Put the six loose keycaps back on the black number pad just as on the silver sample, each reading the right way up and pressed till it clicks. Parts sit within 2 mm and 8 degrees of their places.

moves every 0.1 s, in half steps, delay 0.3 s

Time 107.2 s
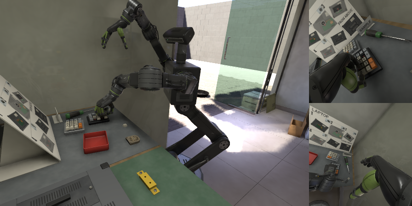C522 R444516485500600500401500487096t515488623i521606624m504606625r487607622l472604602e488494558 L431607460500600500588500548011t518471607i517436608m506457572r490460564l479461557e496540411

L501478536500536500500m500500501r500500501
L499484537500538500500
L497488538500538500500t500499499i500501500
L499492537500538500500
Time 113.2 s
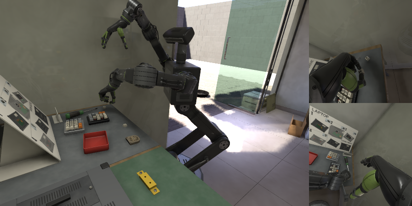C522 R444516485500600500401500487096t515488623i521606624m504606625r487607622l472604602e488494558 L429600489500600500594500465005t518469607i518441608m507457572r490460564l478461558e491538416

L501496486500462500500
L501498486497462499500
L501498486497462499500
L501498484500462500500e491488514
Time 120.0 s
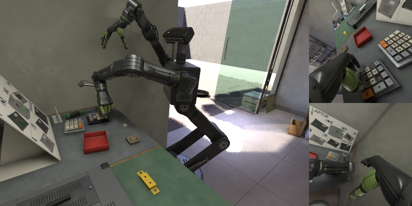C522 R444516485500600500401500487096t515488623i521606624m504606625r487607622l472604602e488494558 L431603456500600500456500590014t518473607i518433608m507457574r490460565l479461559e478530437

L537488489500536500500
L538492491499536498500
L538496491499536498500
L536496490500536500500e537488467
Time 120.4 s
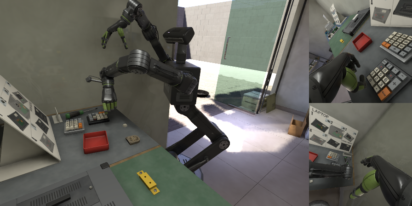C522 R444516485500600500401500487096t515488623i521606624m504606625r487607622l472604602e488494558 L438599454499600500480500598015t518474607i518432608m507457574r490460566l479461559e486526429

L537496489500536500500
L538496491500536500500
L538500491500536500500
L537502489500536500500
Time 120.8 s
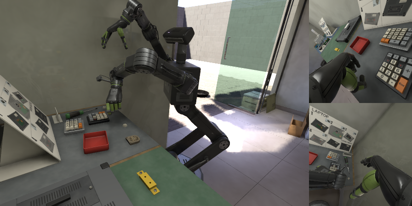C522 R444516485500600500401500487096t515488623i521606624m504606625r487607622l472604602e488494558 L446599451500600500508500600015t518474607i518432608m507457574r490460566l479461559e494523421

L536502490502536499500
L537504492502536499500
L535508493500532500500e544530459
L531510495498528501500e537536463
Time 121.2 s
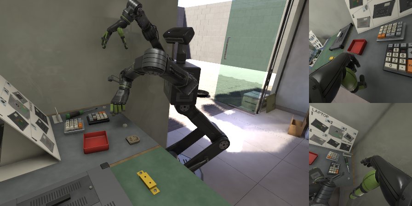C522 R444516485500600500401500487096t515488623i521606624m504606625r487607622l472604602e488494558 L453599449500600500532500595015t518474607i518432608m507457574r490460566l479461559e501524414

L523512497500522500500e531530473
L515516499500514500500e519526481
L509512500500506500500e510522488
hold
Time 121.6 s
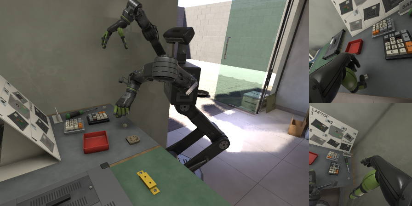C522 R444516485500600500401500487096t515488623i521606624m504606625r487607622l472604602e487494558 L460601447500600500554500584015t518474607i518432608m507457574r490460566l479461559e510530405

hold
L501498502
hold
hold
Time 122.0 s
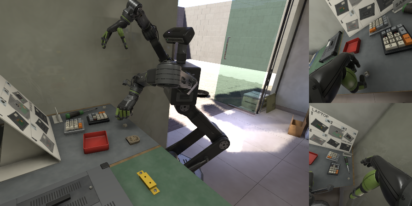C522 R444516485500600500401500487096t515488623i521606624m504606625r487607622l472604602e487494558 L462604446500600500560500580015t518474607i518432608m507457574r490460566l479461559e513534403

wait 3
L501512502t500498499i500502499
L501526502m500500498r500500499l500500499e491524496
L501536502m499500500r500499500l500500501e488536495
L500538500m500500499r500500499l500500499
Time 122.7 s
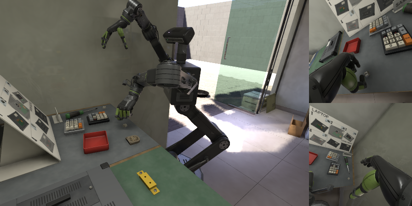C522 R444516485500600500401500487096t515488623i521606624m504606625r487607622l472604602e487494558 L462605446500600500559500580014t518474607i518433608m507457574r490460566l479461559e513534403

L501530502m500500499
L502518504r500500498
Li500501500m500500501r500500501l500500501
L501500502t500500501i500500501
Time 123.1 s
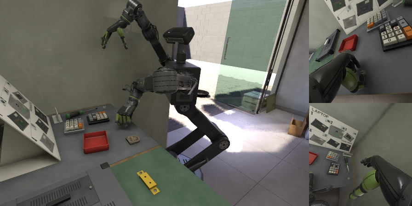C522 R444516485500600500401500487096t515488623i521606624m504606625r487607622l472604602e487494558 L462612446500600500559500580012t518472606i518434607m506457573r490460565l479461559e510540402

hold
Lt500496500i501505500
Lt500495500
Li501505500
Li500505500
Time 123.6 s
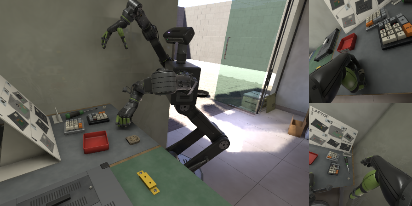C522 R444516485500600500401500487096t515488623i521606624m504606625r487607622l472604602e487494558 L462614446500600500559500580012t518472607i518434608m506457574r490460566l479461559e509541402

Lt500499500i500505500
Lt500502499i500501499
Lm500500499r500500499l500500499
Lm500500498r500500498
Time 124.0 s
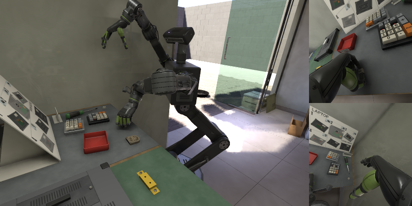C522 R444516485500600500401500487096t515488623i521606624m504606625r487607622l472604602e487494558 L462614446500600500559500580005t518468607i518440608m506457574r490460566l479461559e509541402

Lt500498500i500502500l501500498
hold
Lt500496501i500504501m500500502r500500502l500500501
Lt500500499i500501500m500500501r500500501l500500501
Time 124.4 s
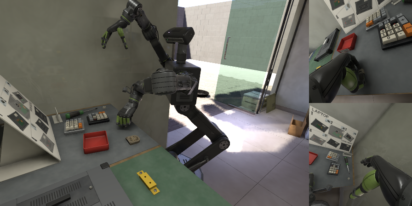C522 R444516485500600500401500487096t515488623i521606624m504606625r487607622l472604602e487494558 L462614446500600500559500580005t518469606i519441607m506457572r490460564l478461558e509541402

Lt500500499i500501499
L503496501m500500499r500499499l500500499
L503484501
L499468503500504500500t500499500m500500499r500500499
L495454503500508500500m500500499r500500499
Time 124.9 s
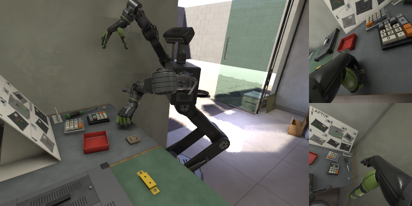C522 R444516485500600500401500487096t515488623i521606624m504606625r487607622l472604602e487494558 L462614446500600500559500580005t517468606i518441608m506457573r490460565l479461559e509541402

L488448504498516501500
L482452505498526501500i500502499
L478464505500532500500
L474474507500536500500
